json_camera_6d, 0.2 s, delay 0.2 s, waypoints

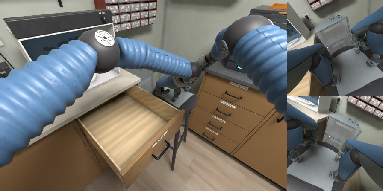R 284 -68 944, -9 83 55, -70 -45 56, 35, tips 27 33 198, 27 118 200, 11 70 119, -19 65 106. L 170 5 858, 11 70 71, 70 45 -56, 34, tips 27 -33 198, 27 -116 199, 11 -70 119, -19 -65 106. Camera 1325, 0 -77 -64
{"right": {"position": [0.284, -0.068, 0.944], "rotation": [-0.708, 0.335, -0.622, -0.700, -0.449, 0.555], "gripper": 0.035, "thumb": [0.027, 0.033, 0.198], "index": [0.027, 0.118, 0.200], "middle": [0.011, 0.070, 0.119], "ring": [-0.019, 0.065, 0.106]}, "left": {"position": [0.170, 0.005, 0.858], "rotation": [0.709, -0.553, 0.437, 0.696, 0.453, -0.557], "gripper": 0.034, "thumb": [0.027, -0.033, 0.198], "index": [0.027, -0.116, 0.199], "middle": [0.011, -0.070, 0.119], "ring": [-0.019, -0.065, 0.106]}}

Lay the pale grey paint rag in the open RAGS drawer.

{"right": {"position": [0.285, -0.062, 0.948], "rotation": [-0.708, 0.332, -0.623, -0.699, -0.457, 0.550], "gripper": 0.035, "thumb": [0.026, 0.032, 0.198], "index": [0.026, 0.117, 0.200], "middle": [0.011, 0.070, 0.119], "ring": [-0.019, 0.065, 0.106]}, "left": {"position": [0.169, 0.011, 0.862], "rotation": [0.709, -0.553, 0.437, 0.696, 0.452, -0.557], "gripper": 0.034, "thumb": [0.027, -0.034, 0.197], "index": [0.027, -0.117, 0.200], "middle": [0.011, -0.070, 0.119], "ring": [-0.018, -0.064, 0.107]}}
